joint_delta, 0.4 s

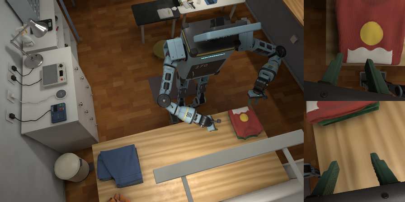R joints 71 30 -84 86 90 -49 -38, 477 -21 903, 5 62 -78, 100 -8 0, 59. L joints 46 69 -53 128 55 -76 45, 387 314 951, 34 -6 -94, -18 -98 0, 41. Torso joints 515. Base. Camera 869 -611 2414, -42 10 -90, 24 97 -1

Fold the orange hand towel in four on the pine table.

R500501500501500500500500 L500500500501499499501500 B506481500
